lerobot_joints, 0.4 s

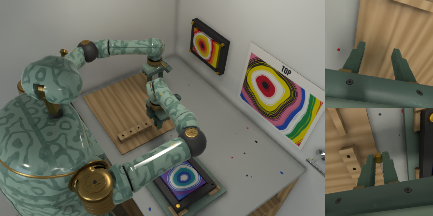R joints 100 10 -96 92 -119 101 53, 453 14 105, 0 1 -100, -3 -100 -1, 14. L joints 92 33 -84 69 120 -111 -20, 599 242 101, 0 0 -100, -100 2 0, 48. Torso joints 308. Base. Camera -23 -673 1118, 40 55 -74, 81 -59 0
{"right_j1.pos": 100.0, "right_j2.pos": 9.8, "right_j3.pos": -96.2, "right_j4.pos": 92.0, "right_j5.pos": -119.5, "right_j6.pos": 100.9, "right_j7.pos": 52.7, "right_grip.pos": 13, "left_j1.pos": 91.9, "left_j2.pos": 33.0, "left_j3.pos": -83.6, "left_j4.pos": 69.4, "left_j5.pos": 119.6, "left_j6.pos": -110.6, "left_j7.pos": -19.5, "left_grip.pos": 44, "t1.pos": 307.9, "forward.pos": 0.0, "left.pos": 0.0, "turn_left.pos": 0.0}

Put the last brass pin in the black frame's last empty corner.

{"right_j1.pos": 100.6, "right_j2.pos": 31.0, "right_j3.pos": -97.6, "right_j4.pos": 104.0, "right_j5.pos": -120.3, "right_j6.pos": 100.4, "right_j7.pos": 43.9, "right_grip.pos": 0, "left_j1.pos": 91.8, "left_j2.pos": 33.0, "left_j3.pos": -83.6, "left_j4.pos": 69.4, "left_j5.pos": 119.6, "left_j6.pos": -110.5, "left_j7.pos": -19.5, "left_grip.pos": 44, "t1.pos": 308.3, "forward.pos": -0.1, "left.pos": 0.1, "turn_left.pos": 0.0}
